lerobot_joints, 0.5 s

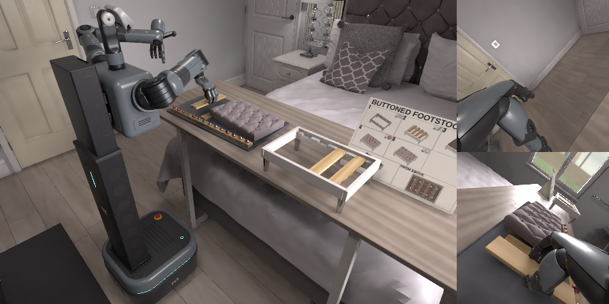R joints 103 5 -102 61 100 -101 165, 584 58 67, 8 0 -100, -4 -100 -1, 34, tips 17 23 123, 26 73 125, 6 73 125, -15 73 121. L joints 92 99 -85 122 72 -98 111, 524 417 241, 1 0 -100, -32 -95 -1, 96, tips 17 13 122, 29 -101 125, 6 -107 124, -18 -107 121. Torso joints 622. Base. Camera -468 -1114 767, 59 58 -56, 69 -72 -2
{"right_j1.pos": 103.2, "right_j2.pos": 4.7, "right_j3.pos": -102.5, "right_j4.pos": 61.1, "right_j5.pos": 100.1, "right_j6.pos": -100.9, "right_j7.pos": 164.7, "right_grip.pos": 35, "right_thumb_x.pos": 16.7, "right_thumb_y.pos": 22.9, "right_thumb_z.pos": 123.3, "right_index_x.pos": 25.9, "right_index_y.pos": 73.0, "right_index_z.pos": 124.7, "right_middle_x.pos": 5.6, "right_middle_y.pos": 73.4, "right_middle_z.pos": 124.6, "right_ring_x.pos": -14.9, "right_ring_y.pos": 72.9, "right_ring_z.pos": 121.1, "left_j1.pos": 91.6, "left_j2.pos": 99.0, "left_j3.pos": -84.7, "left_j4.pos": 122.1, "left_j5.pos": 72.1, "left_j6.pos": -98.4, "left_j7.pos": 110.9, "left_grip.pos": 100, "left_thumb_x.pos": 16.8, "left_thumb_y.pos": 12.9, "left_thumb_z.pos": 121.8, "left_index_x.pos": 28.6, "left_index_y.pos": -101.5, "left_index_z.pos": 125.0, "left_middle_x.pos": 5.6, "left_middle_y.pos": -106.9, "left_middle_z.pos": 124.4, "left_ring_x.pos": -18.0, "left_ring_y.pos": -106.6, "left_ring_z.pos": 120.8, "t1.pos": 622.1, "forward.pos": 0.0, "left.pos": 0.0, "turn_left.pos": 0.0}

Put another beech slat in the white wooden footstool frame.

{"right_j1.pos": 112.1, "right_j2.pos": 28.2, "right_j3.pos": -107.3, "right_j4.pos": 90.8, "right_j5.pos": 105.0, "right_j6.pos": -96.6, "right_j7.pos": 168.7, "right_grip.pos": 20, "right_thumb_x.pos": 19.1, "right_thumb_y.pos": 47.7, "right_thumb_z.pos": 116.4, "right_index_x.pos": 24.9, "right_index_y.pos": 56.1, "right_index_z.pos": 120.7, "right_middle_x.pos": 5.6, "right_middle_y.pos": 67.4, "right_middle_z.pos": 122.6, "right_ring_x.pos": -14.9, "right_ring_y.pos": 66.9, "right_ring_z.pos": 120.1, "left_j1.pos": 91.7, "left_j2.pos": 98.9, "left_j3.pos": -84.6, "left_j4.pos": 121.9, "left_j5.pos": 72.1, "left_j6.pos": -98.5, "left_j7.pos": 110.9, "left_grip.pos": 100, "left_thumb_x.pos": 16.8, "left_thumb_y.pos": 12.6, "left_thumb_z.pos": 122.0, "left_index_x.pos": 29.0, "left_index_y.pos": -105.4, "left_index_z.pos": 122.7, "left_middle_x.pos": 5.6, "left_middle_y.pos": -106.9, "left_middle_z.pos": 124.4, "left_ring_x.pos": -18.1, "left_ring_y.pos": -106.8, "left_ring_z.pos": 120.8, "t1.pos": 621.0, "forward.pos": 0.0, "left.pos": 0.0, "turn_left.pos": 0.0}
